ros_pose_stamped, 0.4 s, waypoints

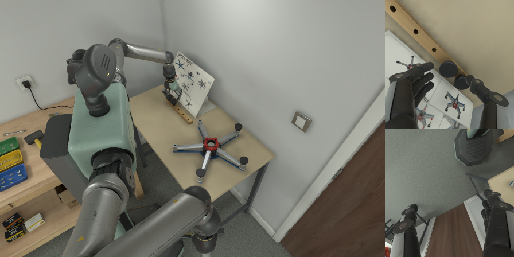R 307 -410 327, 0 0 -100, 10 100 0, 126, tips 0 -75 145, 23 74 147, 0 74 147, -23 74 147. L 372 623 106, 3 7 -100, -91 41 0, 64, tips 0 42 145, 23 -39 146, 0 -40 147, -23 -40 147. Base. Camera 226 -628 1165, 15 65 -74, 97 -23 -1
right_pose: {position: {x: 0.3072, y: -0.4104, z: 0.3274}, orientation: {x: -0.049, y: -0.999, z: -0.001, w: 0.001}}
right_gripper: {position: 0.1261}
right_thumb: {thumb_x: 0.0000, thumb_y: -0.0753, thumb_z: 0.1451}
right_index: {index_x: 0.0230, index_y: 0.0736, index_z: 0.1467}
right_middle: {middle_x: 0.0000, middle_y: 0.0736, middle_z: 0.1467}
right_ring: {ring_x: -0.0230, ring_y: 0.0736, ring_z: 0.1467}
left_pose: {position: {x: 0.3724, y: 0.6230, z: 0.1055}, orientation: {x: -0.543, y: 0.839, z: 0.019, w: 0.032}}
left_gripper: {position: 0.0643}
left_thumb: {thumb_x: 0.0000, thumb_y: 0.0416, thumb_z: 0.1447}
left_index: {index_x: 0.0230, index_y: -0.0394, index_z: 0.1462}
left_middle: {middle_x: 0.0000, middle_y: -0.0404, middle_z: 0.1467}
left_ring: {ring_x: -0.0230, ring_y: -0.0399, ring_z: 0.1466}
base: {forward: 0.0000, left: 0.0000, turn_left: 0.000}

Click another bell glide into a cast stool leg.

right_pose: {position: {x: 0.3074, y: -0.4102, z: 0.3274}, orientation: {x: -0.049, y: -0.999, z: -0.001, w: 0.001}}
left_pose: {position: {x: 0.3755, y: 0.6248, z: 0.0858}, orientation: {x: -0.543, y: 0.839, z: 0.018, w: 0.038}}
left_gripper: {position: 0.0644}
left_thumb: {thumb_x: 0.0000, thumb_y: 0.0420, thumb_z: 0.1447}
left_index: {index_x: 0.0230, index_y: -0.0398, index_z: 0.1462}
left_middle: {middle_x: 0.0000, middle_y: -0.0405, middle_z: 0.1464}
left_ring: {ring_x: -0.0230, ring_y: -0.0403, ring_z: 0.1466}
